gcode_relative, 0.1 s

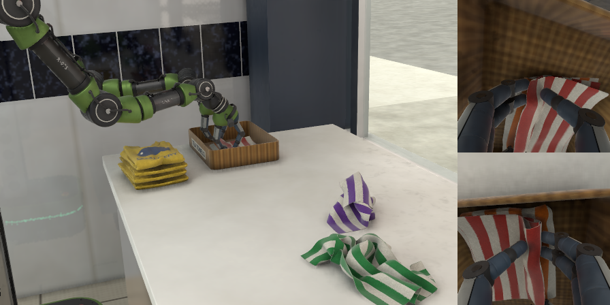R 712 -84 53, 11 5 -99, -99 3 -11, 15, tips 0 -17 144, 12 16 146, -12 13 146. L 716 71 52, 10 -6 -99, 99 13 10, 15, tips 0 17 144, 12 -14 146, -12 -15 146. Base. Camera 85 -1888 644, 31 90 -30, 94 -34 -5

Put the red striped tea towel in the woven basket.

T1 G91 G1 X-0.5 Y-0.1 Z0.4 A0.3 B0.4 C0.1 S43.1
T1 M100 (thumb) 0.0 1.1 0.1
T1 M100 (index) 0.0 -1.5 0.3
T2 G91 G1 X-0.9 Y-0.6 Z0.4 A-0.1 B0.4 C0.0 S43.0
T2 M100 (index) 0.0 1.7 0.3
T2 M100 (middle) 0.0 2.4 0.1
